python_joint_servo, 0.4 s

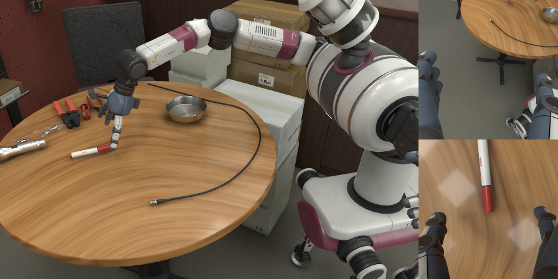R joints 143 20 58 53 109 59 -67, 908 -210 815, 39 3 -92, 12 -99 1, 123, tips 0 -70 147, 23 93 136, 0 71 148, -23 94 136. L joints 139 137 125 131 146 77 -118, 370 406 1040, 69 -51 -52, -58 -81 2, 126, tips 0 76 145, 23 -74 147, 0 -74 147, -23 -74 147. Torso joints 19. Camera 829 780 1464, -19 -79 -58, -97 23 1
right.servo_j([2.500, 0.345, 1.017, 0.924, 1.903, 1.026, -1.173])
right.gripper.move(0.123)
right.move_thumb(0.000, -0.070, 0.147)
right.move_index(0.023, 0.093, 0.136)
right.move_middle(0.000, 0.071, 0.148)
right.move_ring(-0.023, 0.094, 0.136)
left.servo_j([2.424, 2.398, 2.175, 2.285, 2.550, 1.351, -2.060])
left.gripper.move(0.126)
left.move_thumb(0.000, 0.076, 0.145)
left.move_index(0.023, -0.074, 0.147)
left.move_middle(0.000, -0.074, 0.147)
left.move_ring(-0.023, -0.074, 0.147)
torso.move(0.019)

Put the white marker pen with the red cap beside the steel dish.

right.servo_j([2.493, 0.344, 1.016, 0.922, 1.901, 1.021, -1.173])
right.gripper.move(0.119)
right.move_thumb(0.000, -0.068, 0.145)
right.move_index(0.023, 0.102, 0.130)
right.move_middle(0.000, 0.065, 0.147)
right.move_ring(-0.023, 0.102, 0.129)
